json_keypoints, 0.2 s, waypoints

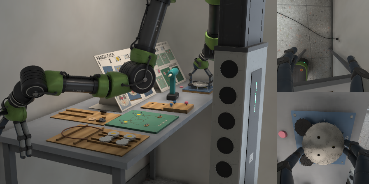R 353 -683 47, 0 1 -100, -97 -24 0, 101, tips 0 -58 145, 12 61 146, -12 59 147. L 391 646 67, 12 12 -99, 99 -1 12, 126, tips 0 75 145, 12 -74 147, -12 -74 147. Base. Camera -563 1332 495, 55 -81 -23, -83 -56 0
{"right": {"points": [353.0, -684.2, 166.9, 411.6, -668.9, 47.0, 294.7, -698.1, 46.7], "thumb": [0.0, -58.0, 145.4], "index": [11.5, 60.8, 146.4], "middle": [-11.5, 58.5, 147.0]}, "left": {"points": [376.4, 630.9, 185.7, 463.2, 644.6, 76.1, 318.2, 646.5, 58.8], "thumb": [0.0, 75.2, 145.4], "index": [11.5, -74.1, 146.5], "middle": [-11.5, -74.1, 146.5]}, "base": [0.0, 0.0, 0.000]}

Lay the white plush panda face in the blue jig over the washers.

{"right": {"points": [352.4, -684.2, 161.6, 403.8, -670.7, 41.8, 301.4, -696.3, 41.5], "thumb": [0.0, -48.8, 146.2], "index": [11.5, 52.1, 147.5], "middle": [-11.5, 51.4, 147.8]}, "left": {"points": [376.2, 630.9, 185.7, 463.2, 644.5, 76.3, 318.1, 646.5, 58.8]}, "base": [-0.1, -0.2, 0.000]}
